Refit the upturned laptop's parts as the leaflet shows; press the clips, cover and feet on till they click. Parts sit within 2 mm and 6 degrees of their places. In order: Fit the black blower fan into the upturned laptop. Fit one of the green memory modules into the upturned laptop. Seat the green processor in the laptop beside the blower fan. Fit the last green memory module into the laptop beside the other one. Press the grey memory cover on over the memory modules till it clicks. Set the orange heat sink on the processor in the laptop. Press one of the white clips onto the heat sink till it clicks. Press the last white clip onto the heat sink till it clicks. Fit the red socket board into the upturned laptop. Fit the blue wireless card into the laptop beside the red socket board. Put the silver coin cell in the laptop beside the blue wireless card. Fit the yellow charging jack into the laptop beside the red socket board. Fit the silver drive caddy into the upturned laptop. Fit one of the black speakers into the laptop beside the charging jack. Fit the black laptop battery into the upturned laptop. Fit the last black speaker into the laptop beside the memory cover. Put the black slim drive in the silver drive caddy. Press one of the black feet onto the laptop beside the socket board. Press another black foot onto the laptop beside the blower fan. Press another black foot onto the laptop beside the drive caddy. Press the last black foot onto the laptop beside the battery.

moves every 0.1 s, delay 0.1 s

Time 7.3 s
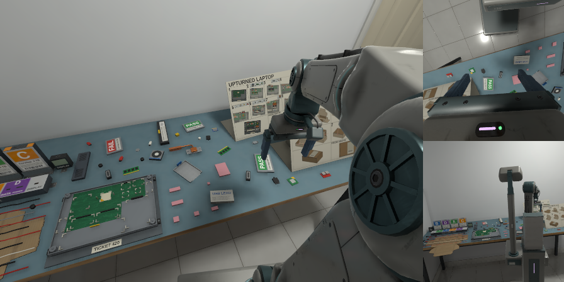C542 R552606348499600499401499490110e536524264 E494542

hold
E508500
E528501
E558503
E590505
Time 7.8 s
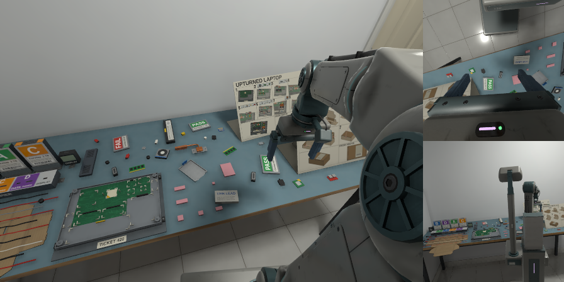C542 R564606342499600499400499500110e539524261 E500542

E619506
E641507
E653507
E656507
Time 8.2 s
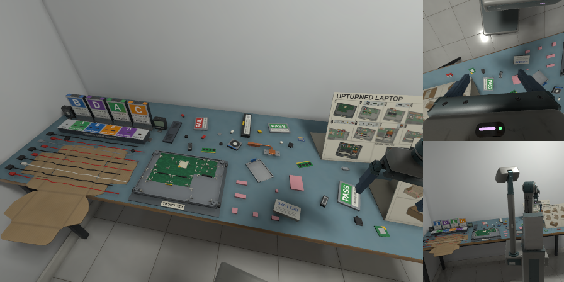C544 R614605292499600500415499553110e550524236 E532544

E649507
E632506
E607505
E574503
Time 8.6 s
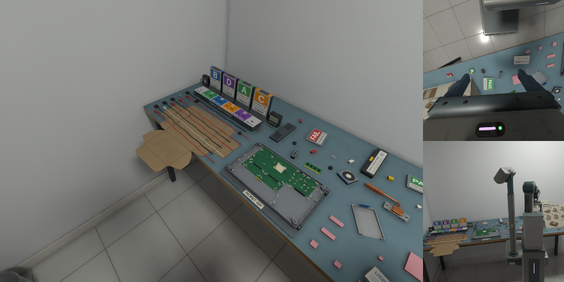C545 R629605218499600500460499591110e544523208 E566545

hold
hold
hold
hold
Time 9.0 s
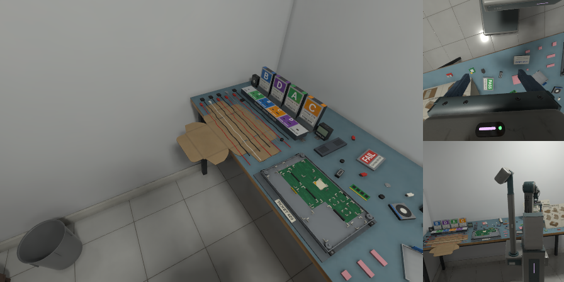C545 R626605200499600501473499596110e541523202 E574546

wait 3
R500499500
R500494500e500494500
R500486500e500486500
R500479500e500480500
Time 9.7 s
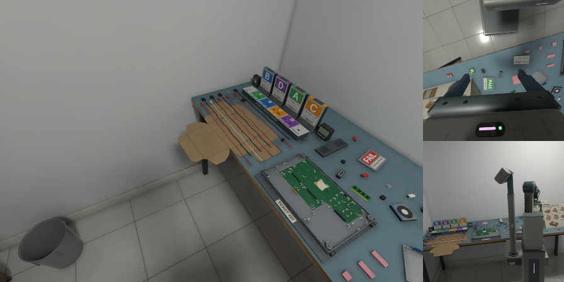C545 R626604200499600501473499596110e541522202 E574546

R500474500e499479500
R500475500e499479500
R500478500e500479500
R500480500e500479500
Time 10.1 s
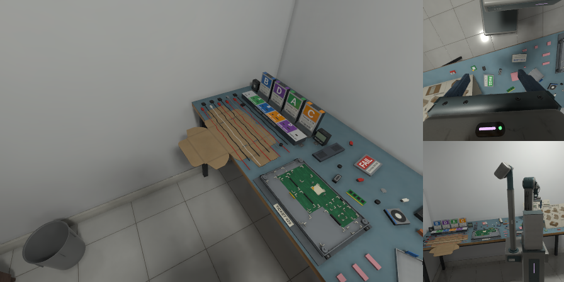C545 R626603200499600501473499596110e540522202 E574546

R500481500e500479500
R500480500e500479500
R500481500e501479500
R500486500e502479500
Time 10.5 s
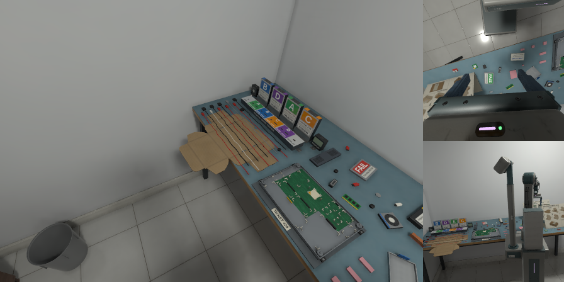C545 R626603200499600501473499596110e541522202 E574546

R500494500
hold
hold
hold
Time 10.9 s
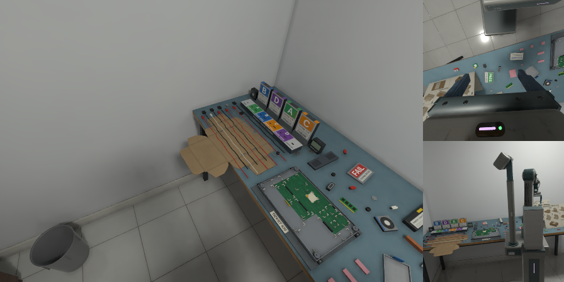C545 R626605200499600501473499596110e541523202 E574546

hold
hold
E492501
E475501
E452501
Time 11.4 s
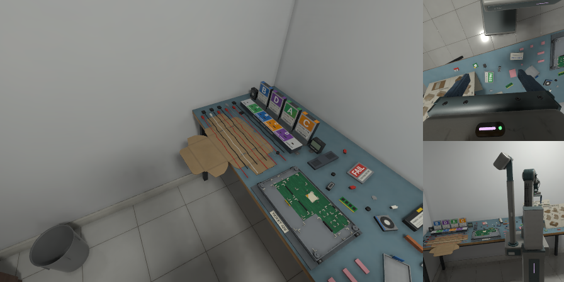C545 R626605202499600501471499596110e541523203 E574546

E427501
E402502
E380502
E361503
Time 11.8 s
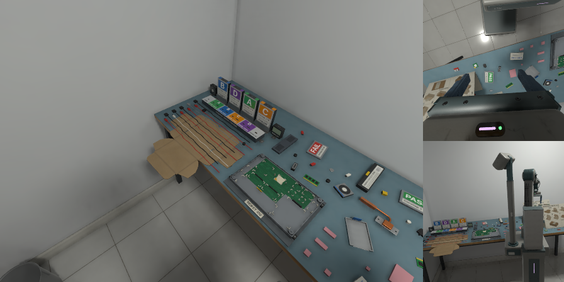C546 R627604252499600500437499577110e549523220 E551546

E345503
E332503
E324503
E320504
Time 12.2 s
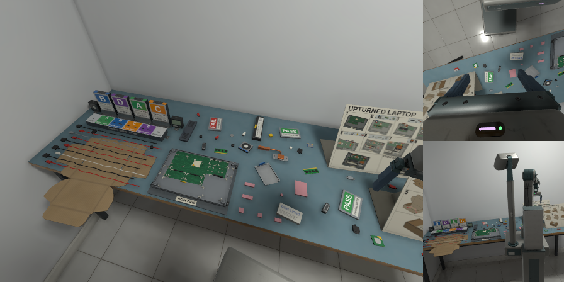C547 R592604321499600500404499528110e546523250 E516547

E320504
E324504
E332503
E345503
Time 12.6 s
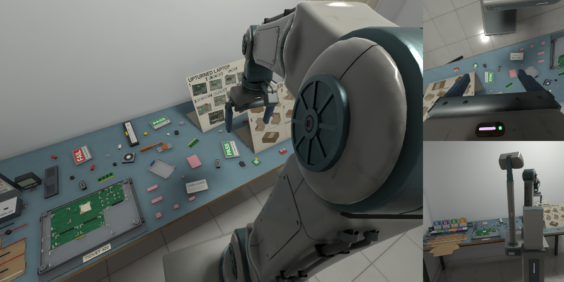C548 R503604359500600499412499452110e520522276 E472548

E361503
E381502
E403502
E428501
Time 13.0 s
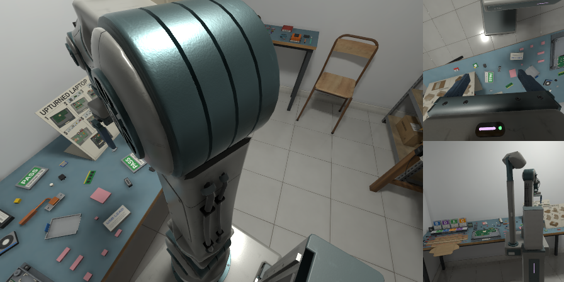C548 R430604338500600499454499411110e491522279 E437548

E455501
hold
hold
hold
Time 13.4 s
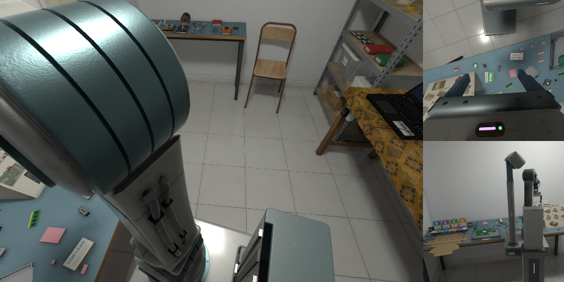C548 R410604322500600499473499404110e482522276 E426549

hold
hold
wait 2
B504500500
B513500500
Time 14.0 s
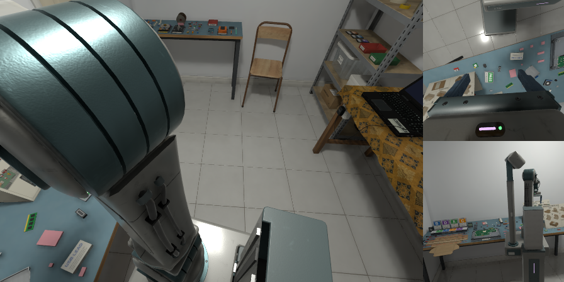C548 R410603321500600499473499404110e481522276 E426549

R499500501 B526500500
B538500500
B548500500
B556500500
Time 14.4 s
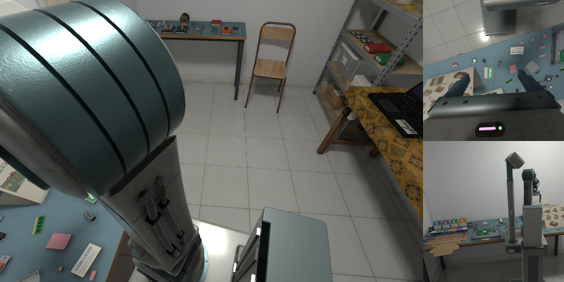C548 R410603321500600499473499404110e481522276 E426549

B561500500
B563500500
B562500501
B559500501
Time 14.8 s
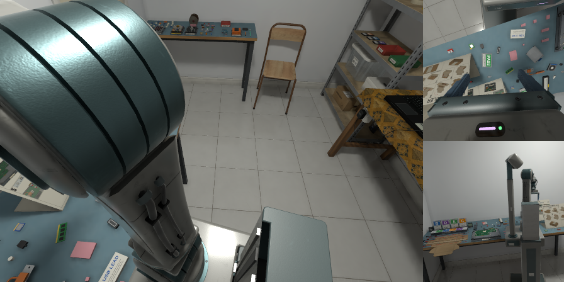C548 R410604321500600499473499404110e482522276 E426549

B552500500
B543500500
B532500500
B520500500
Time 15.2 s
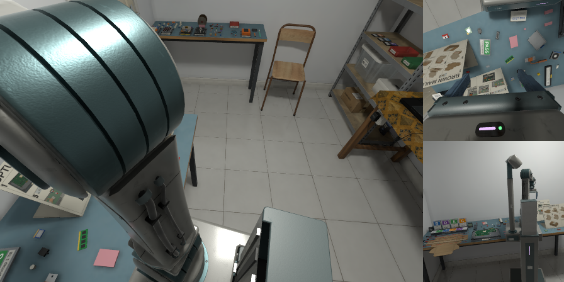C548 R410604321501600499473499404110e482522276 E426549

B507500501
B500500504
B498500509
B498500516
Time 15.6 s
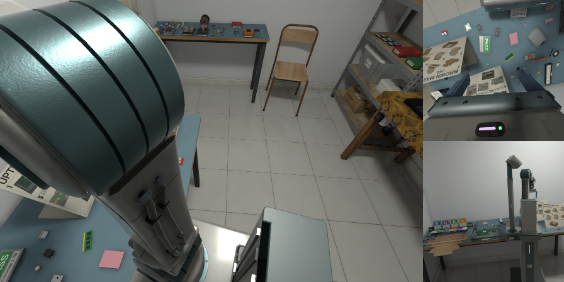C548 R410603321500600499473499404110e481522276 E426549

B498500523
R500500499 B498500529
B497500535
B496500540
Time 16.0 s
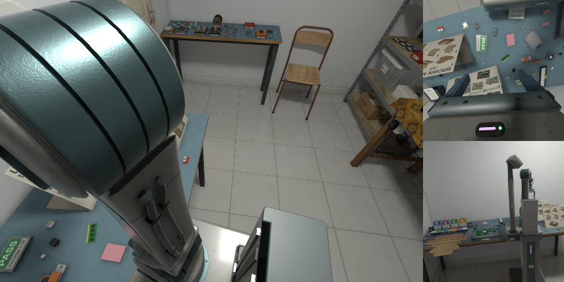C548 R410604321500600499473499404110e481522276 E426549

B496500545
B496500550
B495500555
B495500560
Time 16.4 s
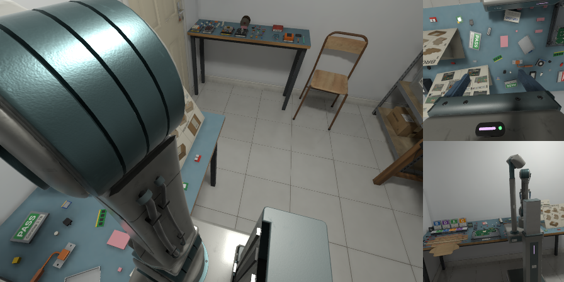C548 R410604321501600499473499404110e481522276 E426549

B494500565
B494500569
B493500572
R500499499 B493500576
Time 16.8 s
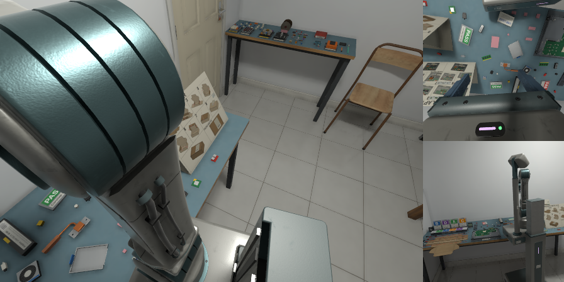C548 R410604321500600499473499404110e481522276 E426549

B493499579
B493499582
B492499583
B492499584
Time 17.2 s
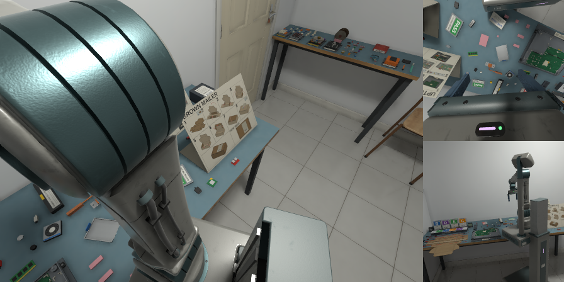C548 R410603321501600499473499404110e482522276 E426549

B492499586
B492499587
B492499587
B493499586
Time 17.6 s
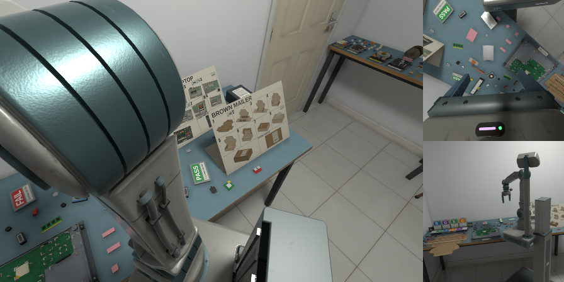C548 R410603321500600499473499404110e481522276 E426549

B493499585
B492499584
B492499582
B493499580
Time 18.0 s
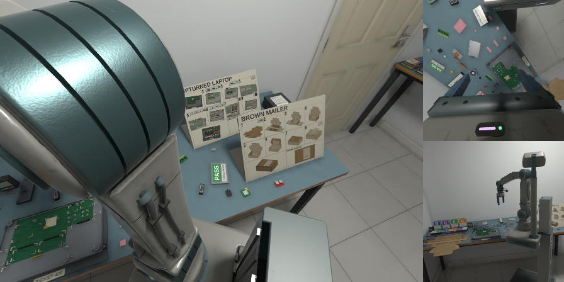C548 R410603321500600499473499404110e481522276 E426549

B493499577
B493499574
B494499570
B495499566
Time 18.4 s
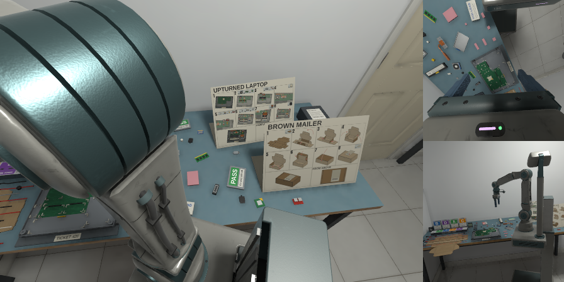C548 R410603321500600499473499404110e481522276 E426549

B495499562
B495499558
B495499553
R500500501 B495499548
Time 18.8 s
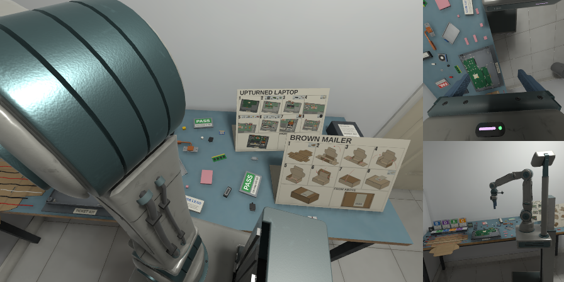C548 R410603321500600499473499404110e481522276 E426549

B496499543
B497499537
B498499532
B498499526
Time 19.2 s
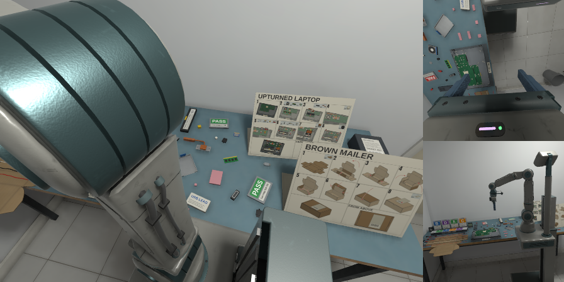C548 R410603321500600499473499404110e481522276 E426549

B498499520
R501500500 B499499514
R501500501 B500499507
hold
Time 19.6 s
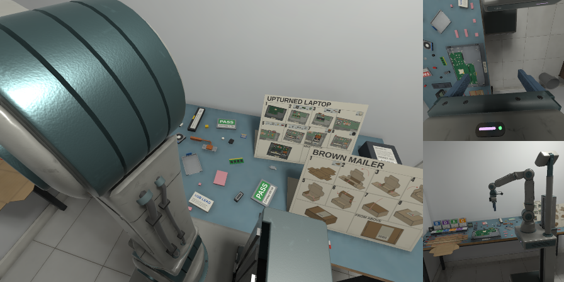C548 R410603321500600499473499404110e482522276 E426549

hold
hold
R503506507500499500500 B500500500
R507513515500497500500
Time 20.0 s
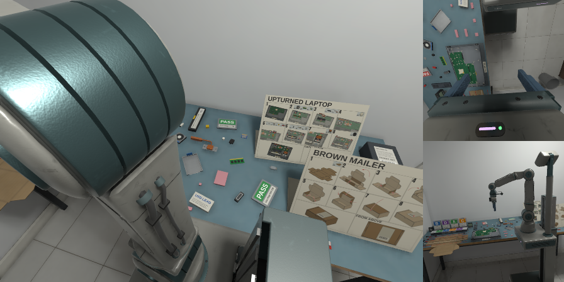C548 R410604323500600499474499403110e481522276 E426549

R513523527500494500500
R517531536500491500462
R520536543500489500500
R521538545501487500500
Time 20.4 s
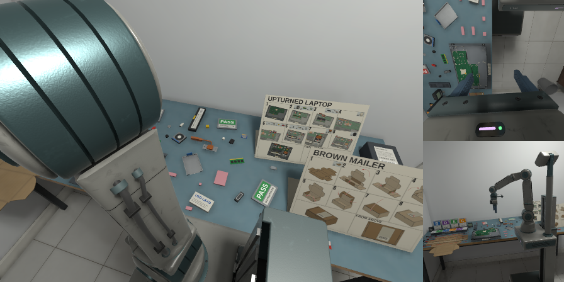C548 R417617337500600499486499401072e474522281 E426549

R522538545501485500500
R521538546500484500500
R521539546500483500500
R521539546501482500500
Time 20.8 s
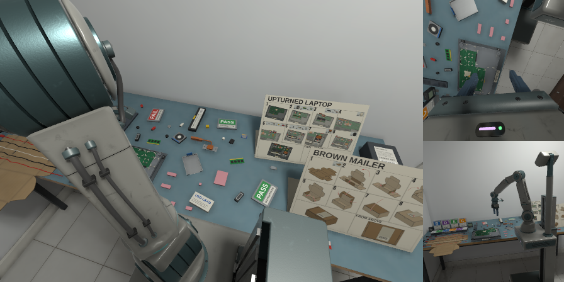C548 R426634357500600498510498400072e461525294 E426549

R522538546501482500500
R521538545501482500500
R521538546501481500500
R521538546501481500500
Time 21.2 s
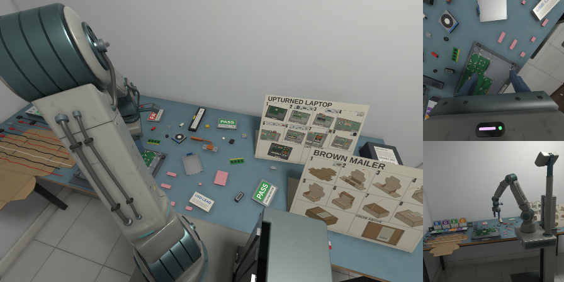C548 R436650377500600499536499407072e453533313 E426549

R521538546501482500500
R520538546500482500500
R520538545500483500500
R521538545501484501500
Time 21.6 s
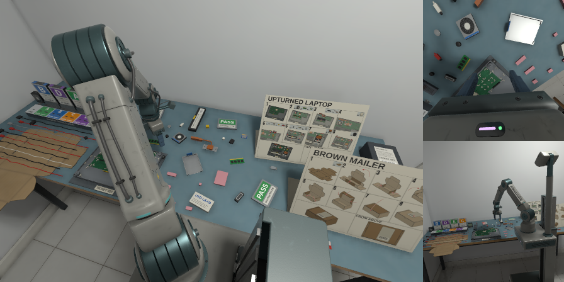C548 R445667396501600499560498420072e453547335 E426549

R521538546501485501500
R520537545500486500500
R518535541500489500500
R516530536501492500500
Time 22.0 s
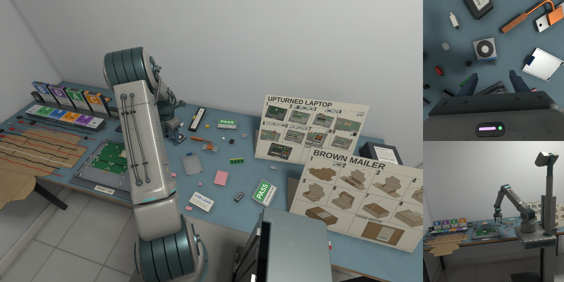C548 R454684415500600498575499434072e459564352 E426549

R511521527501494500500
R507513517
R502506508501499501500
hold
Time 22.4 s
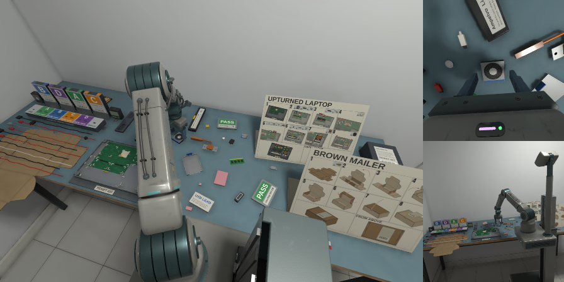C548 R458691423500600499578499438072e462573359 E426549

hold
hold
hold
hold
R499506499500499499500
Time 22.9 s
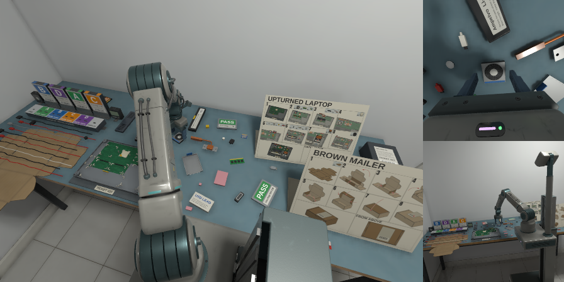C548 R458690423499600499578500438072e462572359 E426549

R498512498
R499513498
R500511499
hold
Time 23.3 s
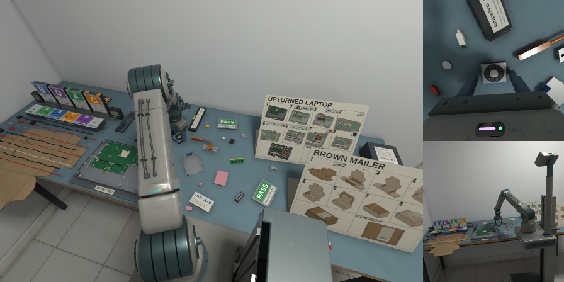C548 R457695423500600499579499439072e461575360 E426549

R500502500
R500500500500500500478
hold
hold
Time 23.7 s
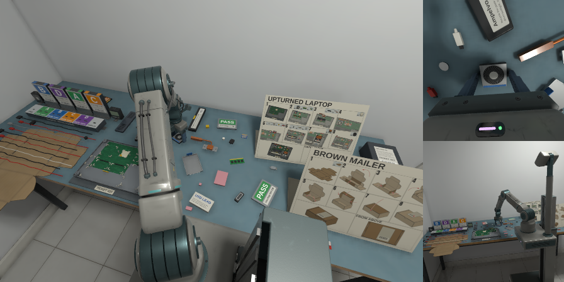C548 R457696423500600499579499439057e461576360 E426549

hold
hold
R500500499500500500490
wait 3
R500491500
